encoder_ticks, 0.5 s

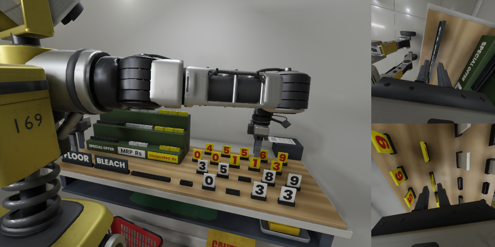R joints 75 82 -86 77 91 -79 94, 386 -563 95, 0 1 -100, -99 17 0, 22. L joints 103 44 -120 128 -96 68 -18, 329 157 93, 0 0 -100, 98 -17 0, 22. Torso joints 480. Base. Camera -298 -344 399, 96 10 -28, 11 -99 2
2900,2986,1067,2919,3083,1152,3114,22,3217,2548,678,3499,957,2817,1846,22,480,0,0,2048

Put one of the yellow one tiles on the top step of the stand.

2897,2984,1066,2919,3079,1156,3117,22,3217,2548,678,3499,957,2817,1846,22,480,0,0,2048
